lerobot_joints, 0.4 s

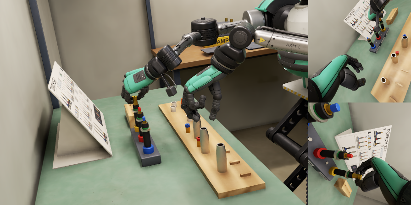R joints 96 7 -93 64 36 -95 38, 649 -88 134, 3 -71 -71, 100 4 0, 9, tips 13 34 124, 23 61 125, 7 55 124, -11 43 56, -22 42 51. L joints 86 73 -66 106 90 -67 2, 522 286 180, 0 0 -100, -87 50 1, 23, tips 15 -27 124, 24 -66 126, 7 -65 126, -10 -40 66, -21 -39 59. Torso joints 251. Base. Camera 774 1107 519, -15 -93 -32, -97 20 -12
{"right_j1.pos": 96.4, "right_j2.pos": 6.5, "right_j3.pos": -93.4, "right_j4.pos": 64.0, "right_j5.pos": 36.1, "right_j6.pos": -94.9, "right_j7.pos": 38.1, "right_grip.pos": 9, "right_thumb_x.pos": 13.1, "right_thumb_y.pos": 33.7, "right_thumb_z.pos": 123.6, "right_index_x.pos": 23.4, "right_index_y.pos": 60.6, "right_index_z.pos": 125.5, "right_middle_x.pos": 7.4, "right_middle_y.pos": 54.7, "right_middle_z.pos": 124.3, "right_ring_x.pos": -10.5, "right_ring_y.pos": 42.6, "right_ring_z.pos": 55.7, "right_little_x.pos": -21.9, "right_little_y.pos": 41.7, "right_little_z.pos": 51.0, "left_j1.pos": 85.9, "left_j2.pos": 73.4, "left_j3.pos": -65.8, "left_j4.pos": 105.6, "left_j5.pos": 89.5, "left_j6.pos": -67.4, "left_j7.pos": 1.9, "left_grip.pos": 24, "left_thumb_x.pos": 14.9, "left_thumb_y.pos": -27.4, "left_thumb_z.pos": 124.3, "left_index_x.pos": 24.1, "left_index_y.pos": -65.9, "left_index_z.pos": 125.7, "left_middle_x.pos": 6.6, "left_middle_y.pos": -65.5, "left_middle_z.pos": 125.6, "left_ring_x.pos": -10.1, "left_ring_y.pos": -40.3, "left_ring_z.pos": 66.1, "left_little_x.pos": -21.2, "left_little_y.pos": -38.9, "left_little_z.pos": 59.3, "t1.pos": 250.8, "forward.pos": 0.0, "left.pos": 0.0, "turn_left.pos": 0.0}

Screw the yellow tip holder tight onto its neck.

{"right_j1.pos": 96.5, "right_j2.pos": 6.0, "right_j3.pos": -93.3, "right_j4.pos": 63.8, "right_j5.pos": 36.1, "right_j6.pos": -95.1, "right_j7.pos": 38.4, "right_grip.pos": 23, "right_thumb_x.pos": 14.7, "right_thumb_y.pos": 27.3, "right_thumb_z.pos": 123.6, "right_index_x.pos": 24.3, "right_index_y.pos": 65.6, "right_index_z.pos": 124.9, "right_middle_x.pos": 7.8, "right_middle_y.pos": 66.0, "right_middle_z.pos": 124.1, "right_ring_x.pos": -10.5, "right_ring_y.pos": 41.1, "right_ring_z.pos": 59.8, "right_little_x.pos": -21.9, "right_little_y.pos": 41.2, "right_little_z.pos": 54.5, "left_j1.pos": 85.9, "left_j2.pos": 73.4, "left_j3.pos": -65.8, "left_j4.pos": 105.7, "left_j5.pos": 89.5, "left_j6.pos": -67.4, "left_j7.pos": 1.9, "left_grip.pos": 24, "left_thumb_x.pos": 14.9, "left_thumb_y.pos": -27.4, "left_thumb_z.pos": 124.4, "left_index_x.pos": 24.1, "left_index_y.pos": -65.9, "left_index_z.pos": 125.7, "left_middle_x.pos": 6.7, "left_middle_y.pos": -65.4, "left_middle_z.pos": 125.6, "left_ring_x.pos": -10.1, "left_ring_y.pos": -40.4, "left_ring_z.pos": 66.3, "left_little_x.pos": -21.3, "left_little_y.pos": -39.7, "left_little_z.pos": 58.5, "t1.pos": 250.7, "forward.pos": 0.0, "left.pos": 0.2, "turn_left.pos": 0.1}
